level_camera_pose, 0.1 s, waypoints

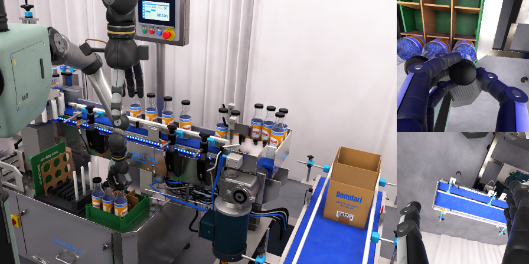R -160 307 857, 0 100 0, 6 0 100, 126, tips 0 -75 145, 23 74 147, 0 74 147, -23 74 147. L -315 945 1503, -1 100 7, 89 4 -45, 34, tips 0 27 144, 23 -11 146, 0 -25 147, -23 -12 146. Base. Camera 1146, 2 40 91, 100 -4 0
R460577464500600500506500600126t500500500i500500500m500500500r500500500 L421736626499600507589504455034t500500500i500500500m500500500r500500500 B500500500

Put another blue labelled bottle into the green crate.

R460577464500600501506499600126 L421737626499600507589504455020t500477492i500511496m500515495r500512495 B500500499
